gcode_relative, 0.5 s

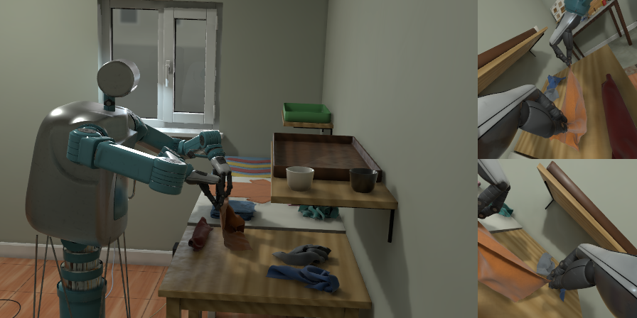R 480 -82 165, 35 -1 -94, 94 -1 35, 0, tips 14 44 125, 24 48 125, 5 48 126. L 485 123 147, 9 -11 -99, -56 82 -14, 0, tips 14 -38 125, 21 -48 125, 5 -50 125. Base. Camera 613 -1930 710, -4 98 -21, 100 4 4

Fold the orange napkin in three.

T1 G91 G1 X17.7 Y-0.1 Z42.9 A0.2 B1.8 C0.1 S0.0
T2 G91 G1 X18.4 Y-0.2 Z44.0 A-0.1 B-1.2 C0.0 S0.0
